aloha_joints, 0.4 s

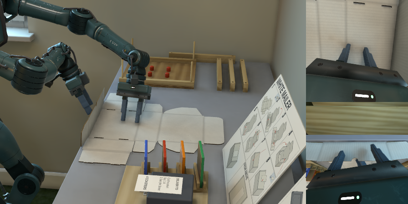R joints 72 16 -96 108 44 -87 83, 427 9 859, 45 2 -89, -21 97 -9, 79. L joints 75 11 -94 47 -72 65 -71, 569 20 818, -7 -42 -91, -98 17 0, 40. Torso joints 392. Base. Camera 801 -1561 1575, -9 91 -40, 99 11 2
[1.303, 0.188, -1.640, 0.820, -1.255, 1.134, -1.239, 0.36, 1.264, 0.275, -1.675, 1.889, 0.764, -1.514, 1.440, 0.72, 0.392, 0.000, 0.000, 0.000]

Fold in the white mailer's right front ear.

[1.277, 0.161, -1.647, 0.767, -1.262, 1.122, -1.267, 0.36, 1.292, 0.493, -1.732, 2.069, 0.856, -1.438, 1.165, 0.72, 0.392, 0.000, 0.000, 0.000]
